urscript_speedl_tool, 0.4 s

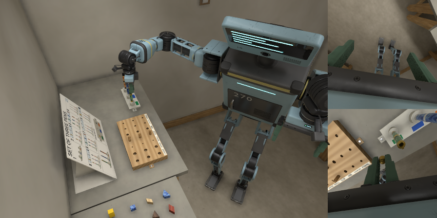R -202 823 1049, 0 100 0, -1 0 100, 12. L 395 576 444, 0 100 0, -85 0 53, 110. Base. Camera 988, -1 68 73, 100 2 0

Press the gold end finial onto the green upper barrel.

speedl(in_tool([0.046, 0.091, -0.060, 0.00, 0.00, 0.00]), a=5) # right
rq_move(255) # right
speedl(in_tool([0.000, 0.000, 0.000, 0.00, 0.00, 0.00]), a=5) # left
rq_move(0) # left
set_base([0.000, 0.000, 0.000])
